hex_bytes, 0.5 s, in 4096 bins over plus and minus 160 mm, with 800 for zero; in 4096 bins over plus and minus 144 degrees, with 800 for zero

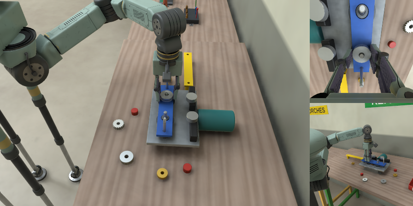R 32 560 602, 0 100 0, -100 0 7, 41. Base. Camera 670, -1 71 71, 100 1 0

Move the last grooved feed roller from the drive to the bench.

75D85E4A5800800800B10800800800
